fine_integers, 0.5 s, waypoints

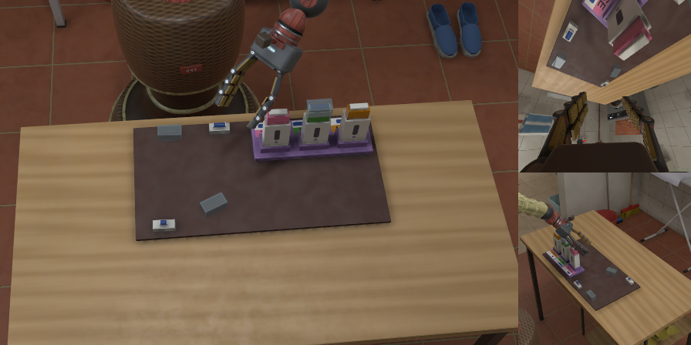R 597 51 1038, 42 -60 -68, 81 59 -1, 73. Camera 1551 -171 2442, -49 14 -86, 21 98 4
59678,5107,103813,10723,21136,-4801,7307

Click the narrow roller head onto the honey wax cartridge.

62867,-821,103612,17977,19775,-5432,7307
